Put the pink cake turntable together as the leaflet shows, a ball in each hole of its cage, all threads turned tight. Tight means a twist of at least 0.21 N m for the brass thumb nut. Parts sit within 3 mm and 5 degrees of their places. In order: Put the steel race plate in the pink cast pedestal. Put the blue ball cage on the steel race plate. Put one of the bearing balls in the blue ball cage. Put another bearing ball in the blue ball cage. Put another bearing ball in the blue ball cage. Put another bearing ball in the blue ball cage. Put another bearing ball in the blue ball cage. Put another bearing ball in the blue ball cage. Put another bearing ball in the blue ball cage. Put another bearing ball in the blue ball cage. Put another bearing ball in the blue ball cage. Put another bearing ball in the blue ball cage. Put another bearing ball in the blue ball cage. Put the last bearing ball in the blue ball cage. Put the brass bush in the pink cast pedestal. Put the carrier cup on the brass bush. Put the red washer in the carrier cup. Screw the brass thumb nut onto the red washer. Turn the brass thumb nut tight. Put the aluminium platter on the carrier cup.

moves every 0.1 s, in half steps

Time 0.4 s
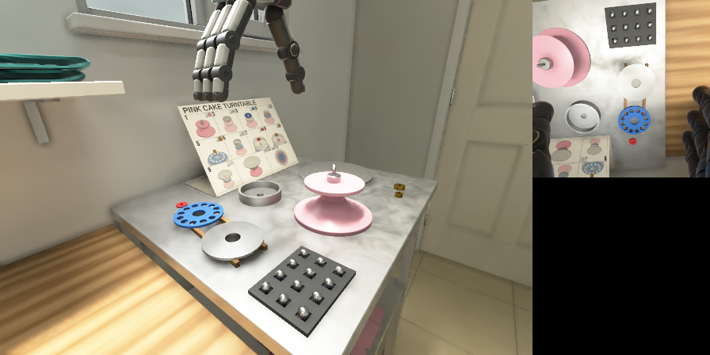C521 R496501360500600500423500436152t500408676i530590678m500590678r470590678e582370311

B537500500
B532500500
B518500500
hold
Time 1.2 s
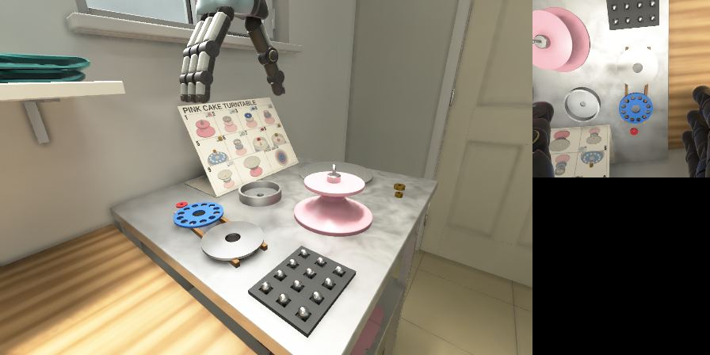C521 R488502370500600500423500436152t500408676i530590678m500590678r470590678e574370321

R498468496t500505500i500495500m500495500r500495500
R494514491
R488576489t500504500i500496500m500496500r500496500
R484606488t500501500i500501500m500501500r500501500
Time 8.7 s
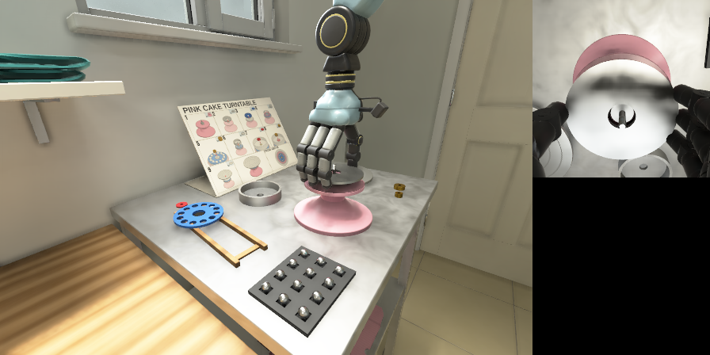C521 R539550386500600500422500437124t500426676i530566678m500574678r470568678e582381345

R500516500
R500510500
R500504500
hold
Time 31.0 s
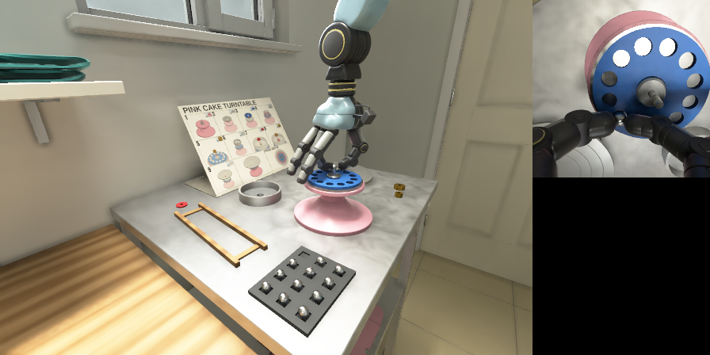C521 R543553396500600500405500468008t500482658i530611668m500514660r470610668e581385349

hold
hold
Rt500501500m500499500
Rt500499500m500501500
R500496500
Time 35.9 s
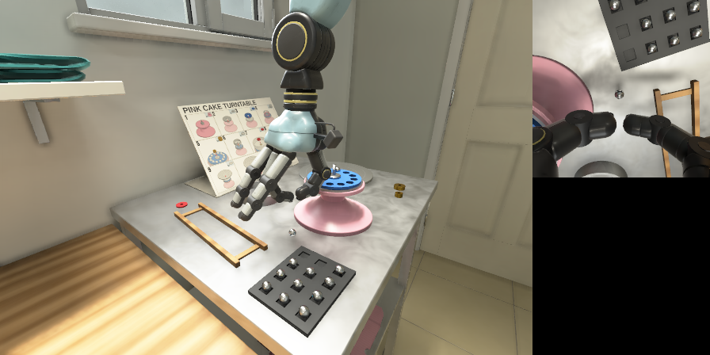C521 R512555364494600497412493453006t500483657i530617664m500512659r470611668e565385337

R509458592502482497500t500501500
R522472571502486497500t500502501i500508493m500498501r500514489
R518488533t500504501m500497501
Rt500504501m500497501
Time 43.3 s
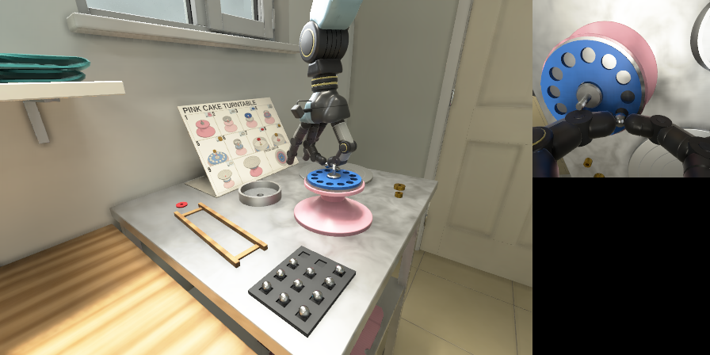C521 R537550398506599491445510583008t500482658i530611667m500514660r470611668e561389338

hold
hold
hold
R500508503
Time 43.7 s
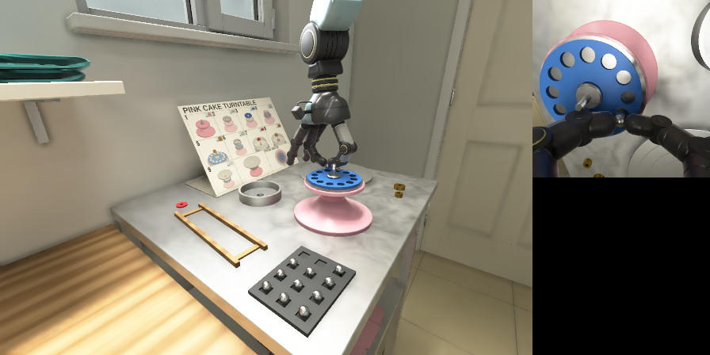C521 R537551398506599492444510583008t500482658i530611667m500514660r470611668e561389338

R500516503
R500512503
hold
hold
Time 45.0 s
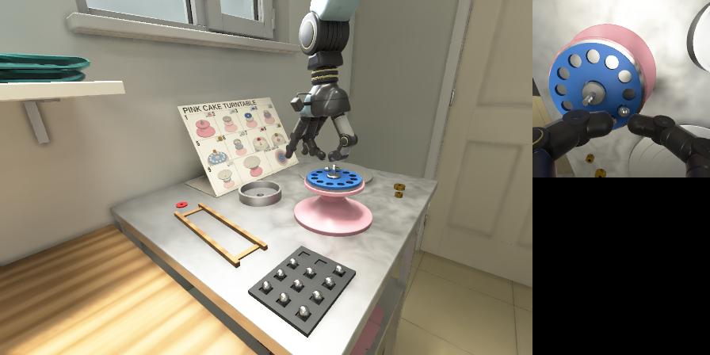C521 R536544396505600492445510583015t500479658i530618663m500518660r470616664e563385335

R463448432i500506495r500508494
R455474414502500501500i500503497
R455498407503500502500i500504497r500502498
R462514404503500502500i500505496
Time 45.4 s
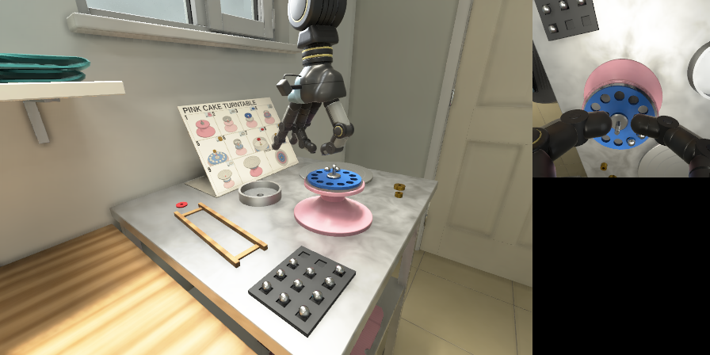C521 R527538379504600494445507583019t500478658i530619662m500520660r470624658e562378321

R475530404503500502500i500505496r500501499
R485544406503500502500i500504496r500503497
R497554410
R506560415503498502500i500502498
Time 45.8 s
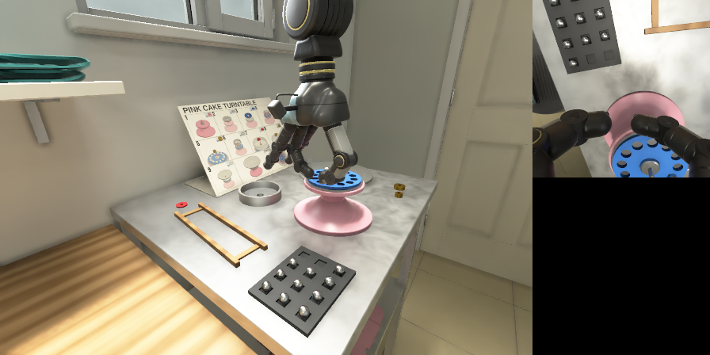C521 R523546358502600497445504583019t500478658i530622660m500520660r470622659e558377313

R514566421i500503497
R518566426503500502500r500504496
R518562436i500504496
R515556444
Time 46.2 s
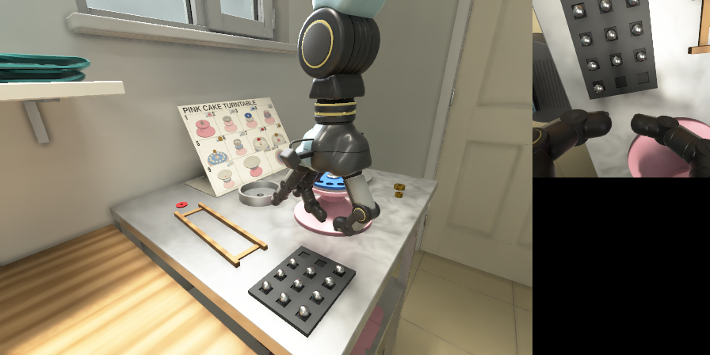C521 R526561342501600499444501583019t500478658i530621660m500520660r470622659e551382312

R510552453500500503500i500503497
R509550464
R506544482
R502538494i500503497
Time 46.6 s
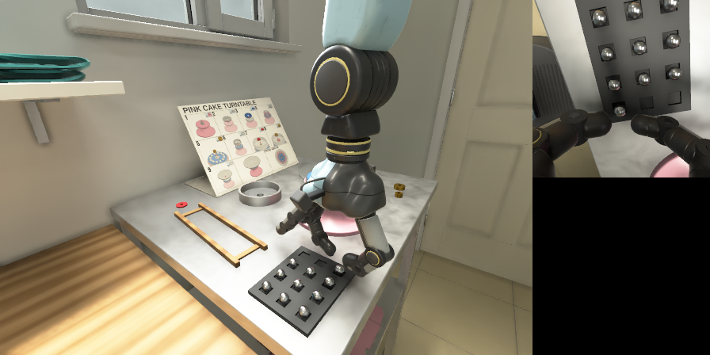C521 R528572334500600500444500583019t500478658i530620661m500520660r470622659e546389316

R500530500500500500500
R502522501i500503497
R500510500i500503497
Ri500503497
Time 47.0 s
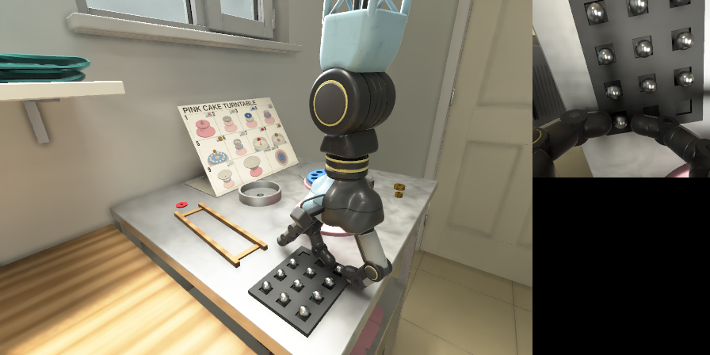C521 R528577334501600500444500583019t500478658i530618663m500520660r470622659e543393319

Ri500503497
Ri500503497
Rt500502500i500508493m500498500r500503498
Rt500505500m500495500
Rm500495500
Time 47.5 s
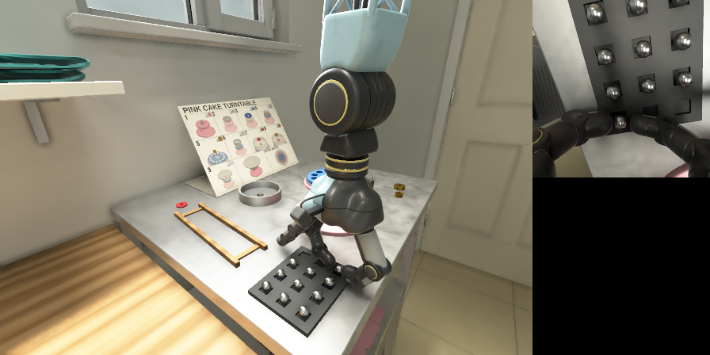C521 R528577334500600500444500583018t500478658i530618663m500519660r470623658e543393319

Rt500504500m500494500
Rt500504500m500494500
Rt500500499m500499500
Ri500501499m500497498r500498502
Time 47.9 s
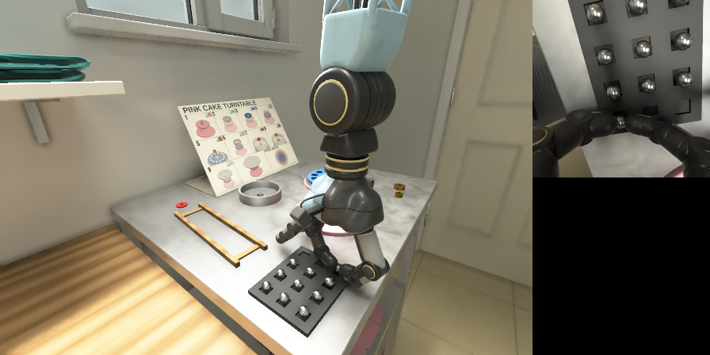C521 R528576334500600500444500583008t500482659i530622659m500514661r470624657e543393319

Rt500500498i500499501r500494505
Rt500502499i500497502m500496498r500493506
Ri500497502m500497499r500492506
R500498500i500497502r500492506
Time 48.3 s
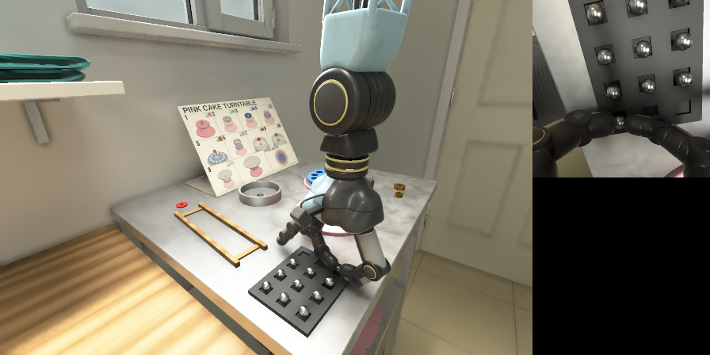C521 R528577334500600500444500583008t500482658i530619662m500513660r470618663e543393319

R500482500i500494504
R500462503i500493505r500496503
R496438509500502500500
R488420519500506500500
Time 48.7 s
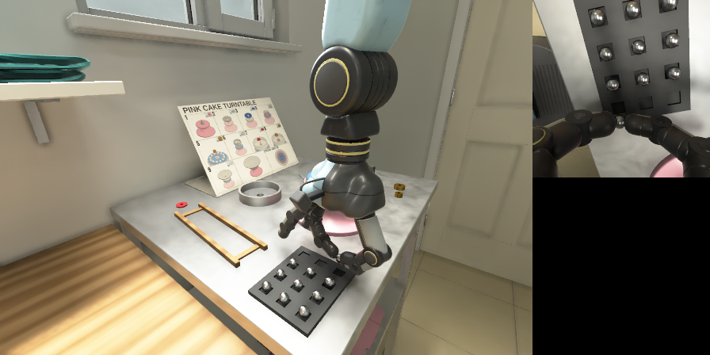C521 R528569335500600500445500583008t500482658i530612667m500514660r470612667e547387315

R477416538500512500500
R468424556500516500500
R468440576498520499500
R476454589500524497500e501498496
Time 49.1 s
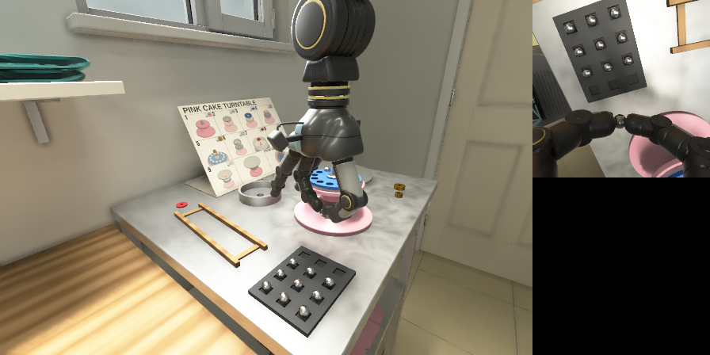C521 R522552347500600500455500589008t500482658i530611667m500514660r470611667e554378308

R490468597501526498500e497506510
R506478599500528500500e500510527
R519488602500528500500
R528494603502528501500
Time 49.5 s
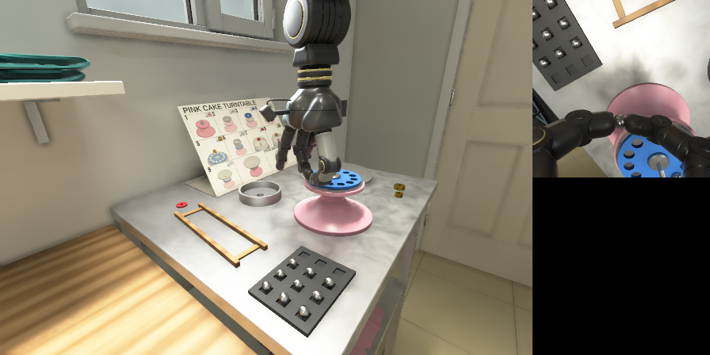C521 R523547368500600499475501597008t500482658i530611667m500514660r470611667e554381313

R530498597502528501500
R531500588500526500500
R529504579500522500500
R523508567503518500500
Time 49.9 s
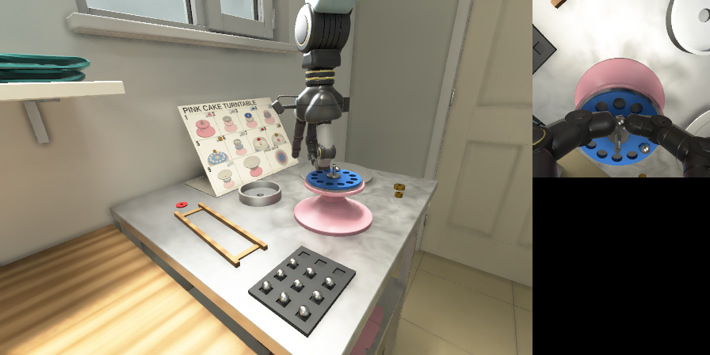C521 R529547388500600499494501600008t500482658i530611667m500514660r470611667e554385324

R517516550503514500500
R510520533502510501500
R507522518
R504520505
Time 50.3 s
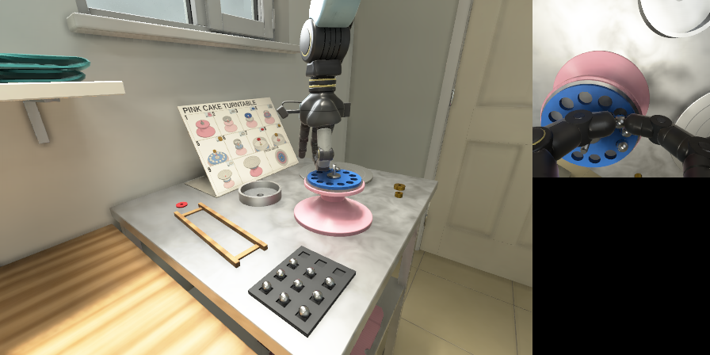C521 R532551396500600500502500600008t500482658i530611667m500514660r470611667e553389329

hold
hold
R500500500
hold
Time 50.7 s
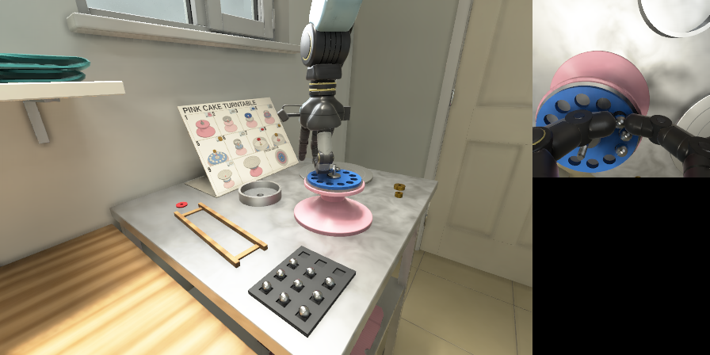C521 R532553396500600500502500600008t500482658i530611667m500514660r470611667e553390330

Rm500498499r500499500
R501500498500502500500t500501500m500499500r500499500
Rt500499500m500501500r500501500
R500498500r500501500
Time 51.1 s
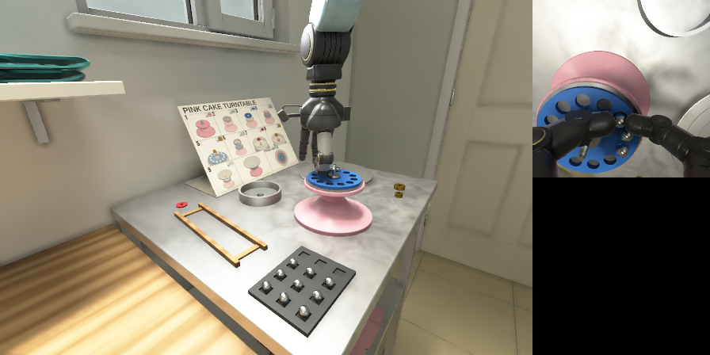C521 R532553396500600500503500600009t500482658i530611667m500514660r470612667e553390330

R500496500t500498500m500502500
R500478500t500496500i500505497m500505500r500504497
R499458494500502500500t500496500i500509493m500506500r500509493
R497442478500512500500i500510492r500510492
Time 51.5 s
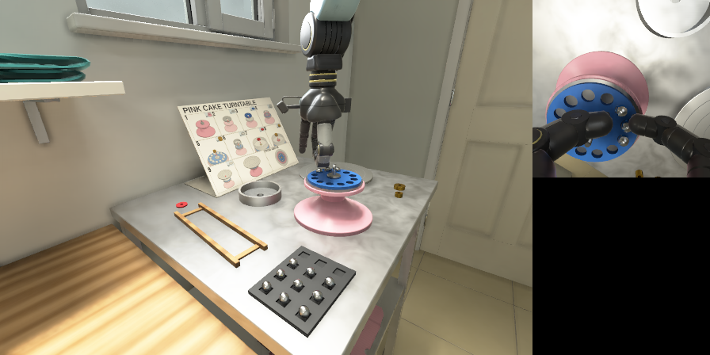C521 R532546395500600500504500600017t500478658i530617663m500519660r470617663e555387327

R493438460498524499500t500499500i500508493m500502500r500508493
R489452447498532499500r500505495
R489472442500536500500i500503497r500503497e491480436
R489486442500536500500r500502498
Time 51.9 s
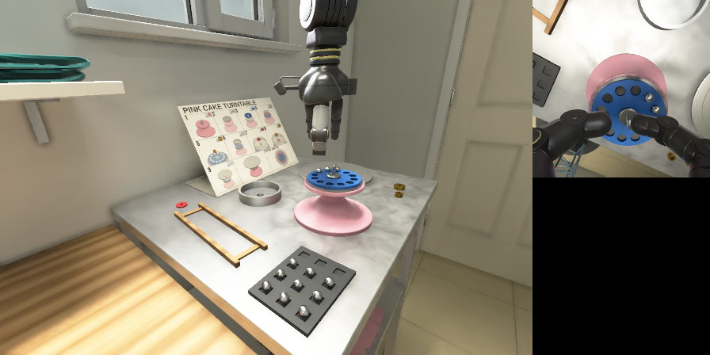C521 R529537384499600500529500596019t500478658i530623658m500520660r470623658e555380314

R487492440498536499500
R489498442498536499500
R487502440498536499500i500501500r500501500
R487504440498536499500
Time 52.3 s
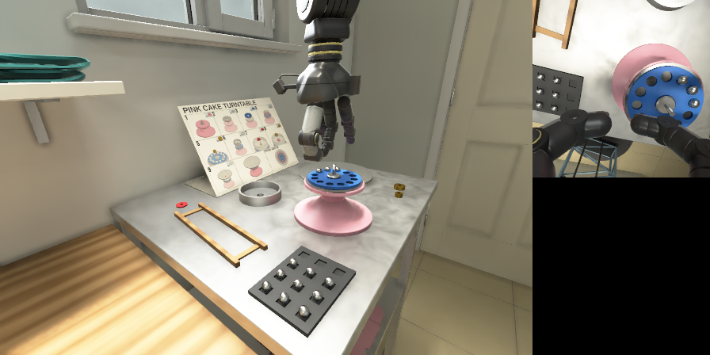C521 R527537371500600500554500584019t500478658i530625656m500520660r470626656e553378303

R486504442500536500500
R485508444500536500500
R482512444498536499500
R479518444498536499500
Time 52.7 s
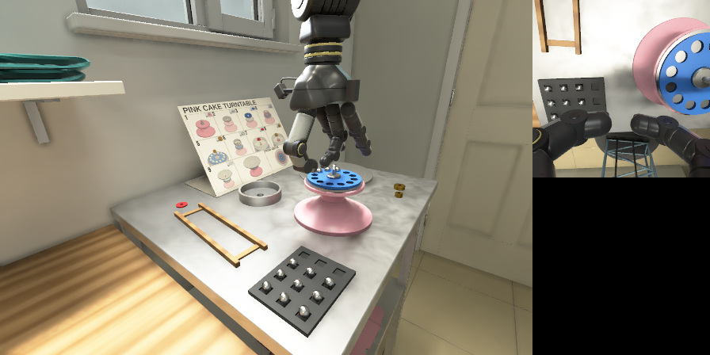C521 R523539358500600500576500565019t500478658i530625657m500520660r470625657e550378293

R476524445500534500500
R473534445500534500500
R468544449500536500500
R462558454500534500500
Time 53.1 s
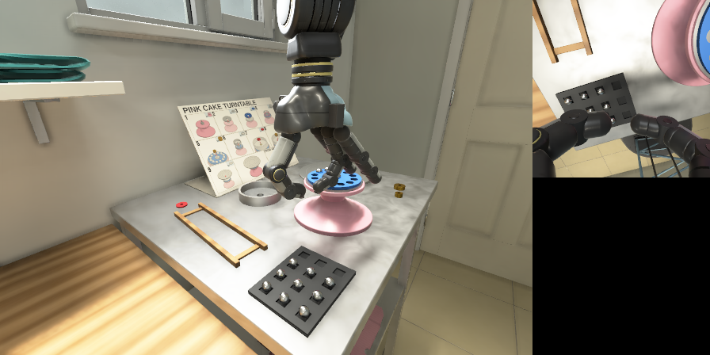C521 R516548347500600500591500542019t500478658i530625657m500520660r470625657e543383284

R462570457499532502500e447552478
R471576466499526502500e449554492
R478574476500518500500
R487568488500510500500
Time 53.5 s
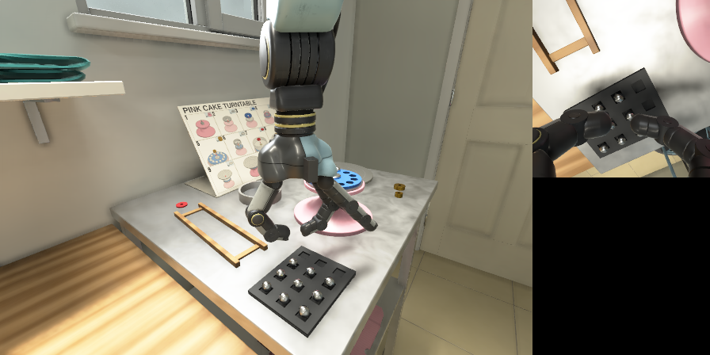C521 R510564340501600500597499525019t500478658i530625657m500520660r470625657e531395281

R492560494500506503500
R497550498500502503500
R500540500
R500530500
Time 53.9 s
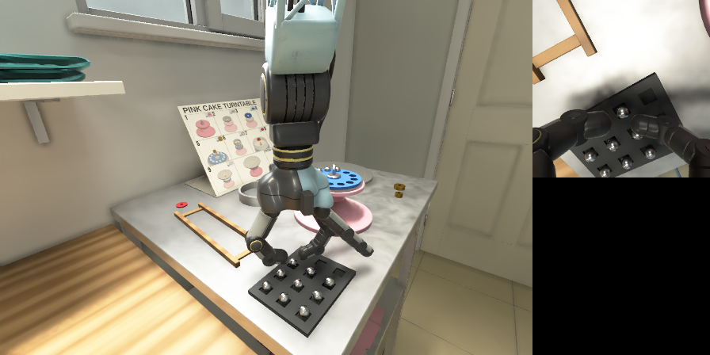C521 R509574339500600500597500524019t500478658i530625657m500520660r470625657e526402287

R502520501
R501510498
hold
R500500500
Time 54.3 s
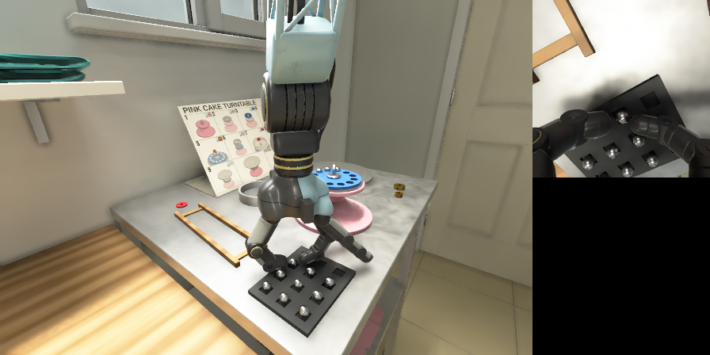C521 R509577339500600500597500524019t500478658i530625657m500520660r470625657e525404289

hold
hold
hold
Rt500504500m500496500
Rt500505500m500495500
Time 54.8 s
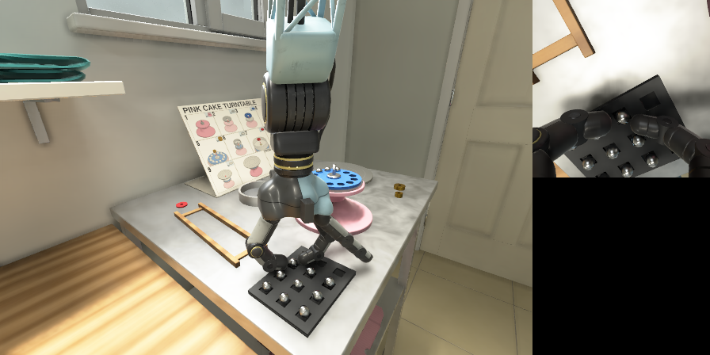C521 R510577339500600500597500524018t500478658i530625657m500519660r470625657e525404289

Rt500505500m500495500
Rt500504500m500494500
Rt500504500m500494500
Rt500499499m500498499
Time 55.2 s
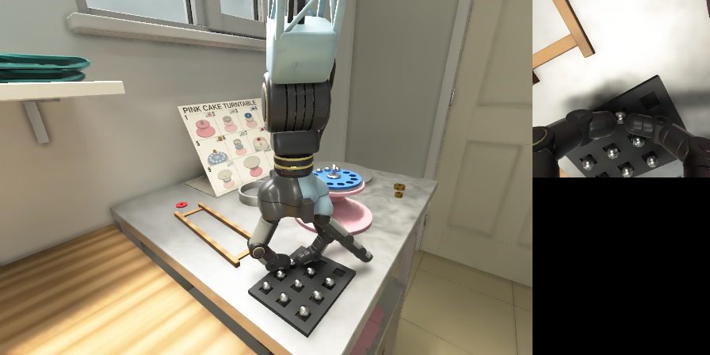C521 R510577339500600500597500524008t500483659i530625657m500514661r470625657e525404289

Rt500500498i500497502m500497497r500497502
Ri500495504r500495504
Rt500503499i500495504m500496498r500495504
R500498500500502500500i500492506r500492506
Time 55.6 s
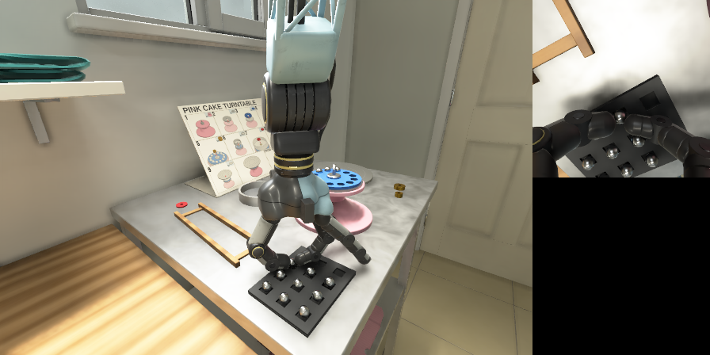C521 R510577339500600500597500524008t500482658i530620660m500514660r470620660e525404289

R500488500i500492506r500492506
R502470501500500500500i500493505r500493505
R502446504
R504420511
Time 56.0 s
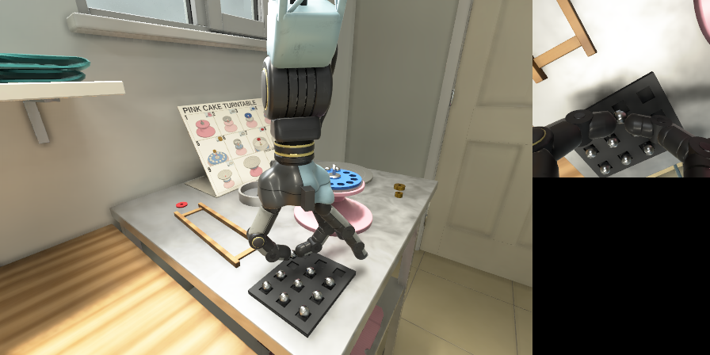C521 R510570340500600500597500523008t500482658i530612666m500514660r470612666e528399286

R510406527500502497500
R519408549501504496500i500498501r500498501e530462473
R526426569501506496500e519478494
R533448587500508493500
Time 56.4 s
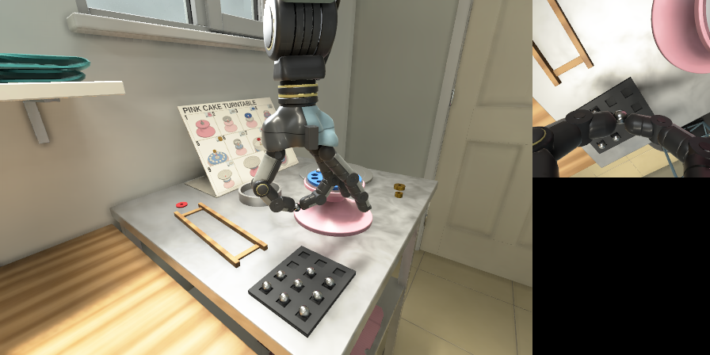C521 R513551349501600501598499521008t500482658i530610668m500514660r470610668e535390281

R536466602500510493500
R537478605500510493500
R536484602502510494500
R536488599502510494500
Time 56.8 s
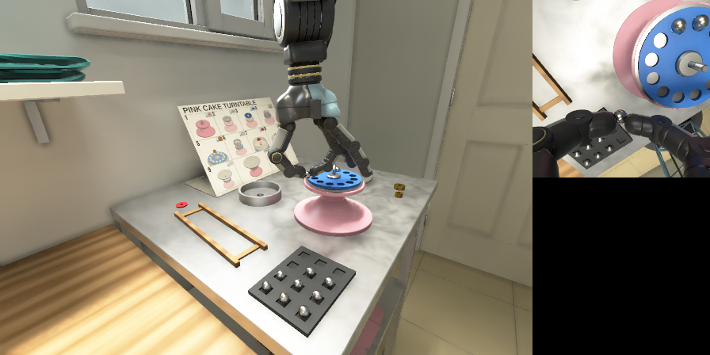C521 R521545372506600501599494513008t500482658i530610668m500514660r470610668e534393291

R533494592502508494500
R531506583501508496500
R522520561501506496500
R514532538
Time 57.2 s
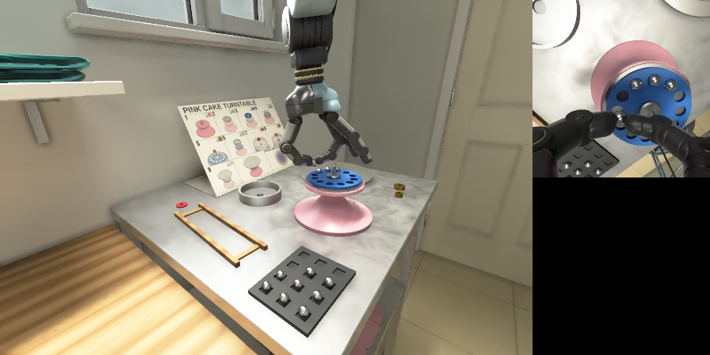C521 R528546389510599500599490507008t500482658i530610668m500514660r470610668e532400303

R507536518503502500500
R504530505
R500518500e490514503
Re494508498
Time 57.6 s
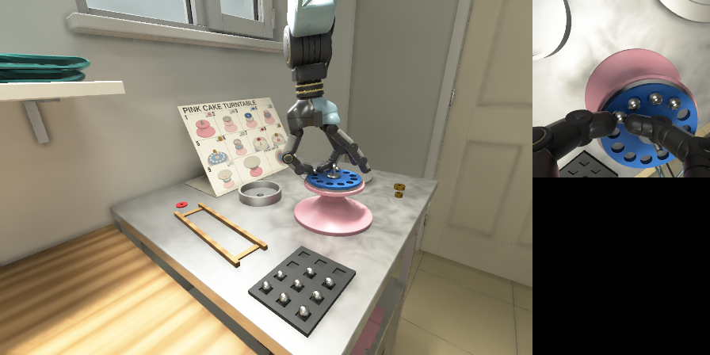C521 R529553391511599501599489506008t500482658i530610668m500514660r470610668e529404306

hold
hold
hold
Rt500501499m500498499
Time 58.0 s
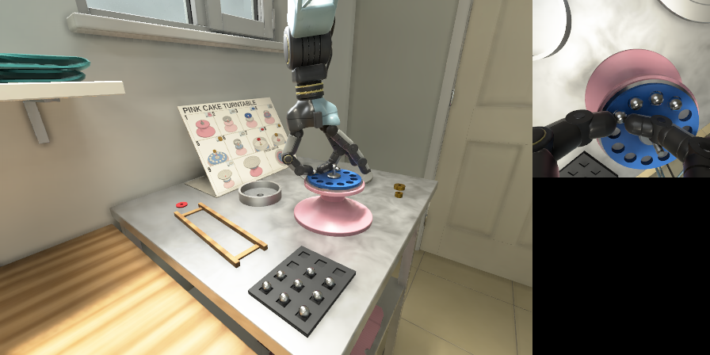C521 R529553391510599501599490506008t500482658i530610668m500514660r470610668e529404306

Rt500500499m500499500
Rt500499500m500501500
R500496500t500499500
R500476500t500498500m500502500
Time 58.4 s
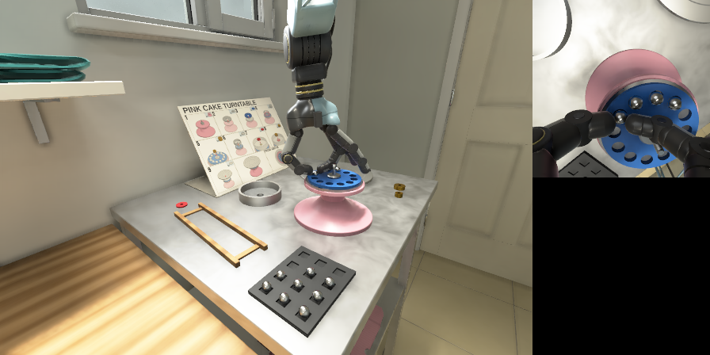C521 R529552391510599501599489506009t500482658i530610668m500514660r470610668e529404306

R501456496500496500500t500496500i500506496m500505500r500506496
R500440477499486502500i500510493m500505500r500510493
R498436459499476502500i500510493r500510493
R495450449500468500500i500509493r500509493
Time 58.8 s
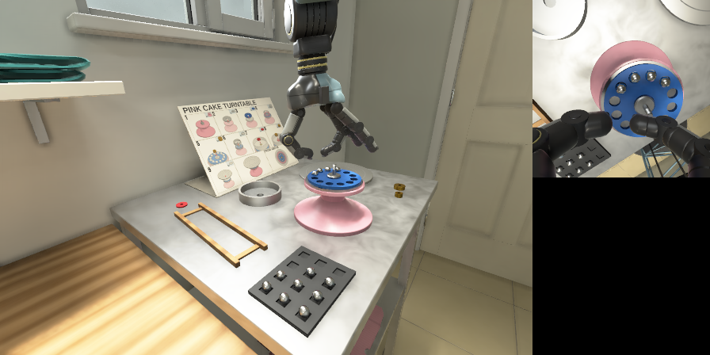C521 R528539385509600502598491519018t500478658i530620661m500519660r470620661e535394300

R495472444500464500500
R494488441498462499500
R497496440498462499500i500502498r500502498
R495502439499464502500
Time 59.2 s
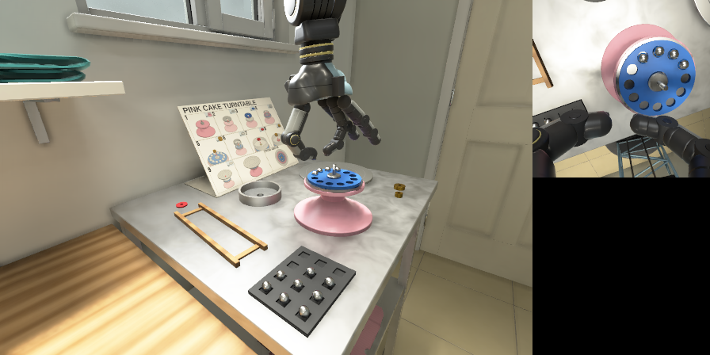C521 R527537372508600505588491547018t500478658i530624657m500520660r470624657e542385292

R494506441499464502500
R494510441499464502500
R494514441499462502500
R496518442499462502500
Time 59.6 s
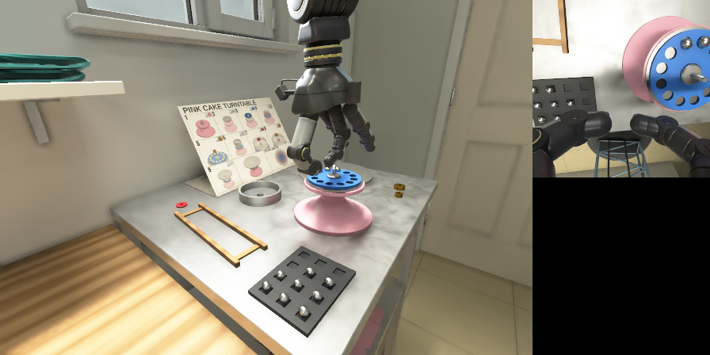C521 R526540359505600506571492570018t500478658i530624657m500520660r470624657e547380289

R496522442497464500500
R494526441497464500500
R494530441499464502500
R496534442499464502500
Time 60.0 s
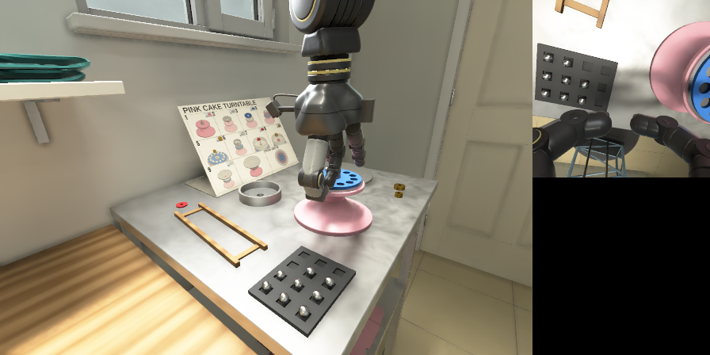C521 R524546346503600506549493587018t500478658i530625657m500520660r470625657e549378288

R496538442499464502500
R493544442499464502500
R496550442497464500500
R497558450497468500500
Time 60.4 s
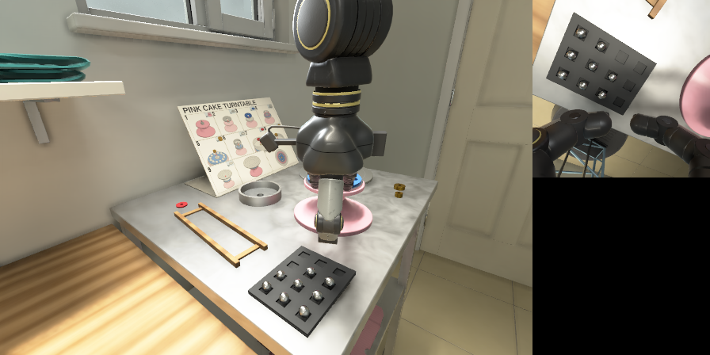C521 R523555335502600506526494596018t500478658i530625657m500520660r470625657e547380291

R497564458499474502500
R497564470499482502500
R500562483500490500500
R499552494
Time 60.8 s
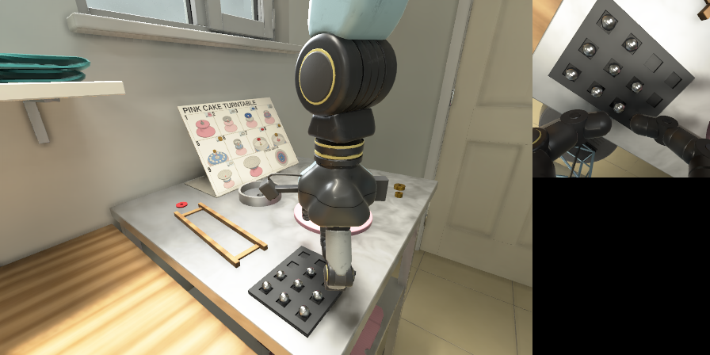C521 R523570328501600506511494599018t500478658i530625657m500520660r470625657e540388298

R498542499499500502500
R500532500
R502522501
R500510500
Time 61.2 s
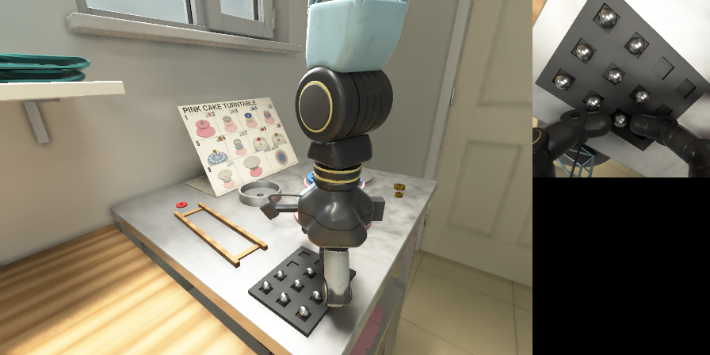C521 R522577328501600505511495599018t500478658i530625657m500520660r470625657e537394304

hold
hold
Rt500502500m500498500
Rt500505500m500494500
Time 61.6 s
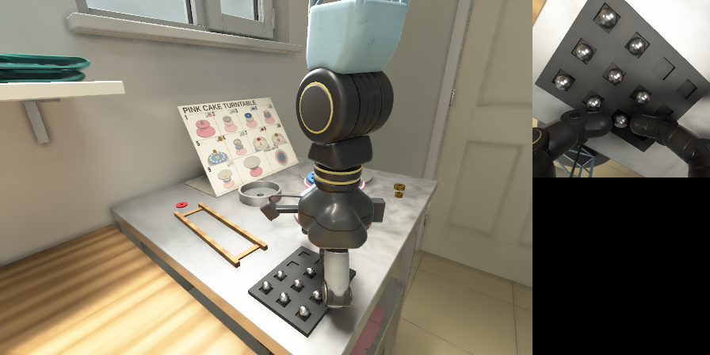C521 R522577328501600505511495599017t500479658i530625657m500519660r470625657e537394305

hold
R502500501t500504500m500494500
Rt500504500m500494499
Rt500500499i500498502m500497498r500498502
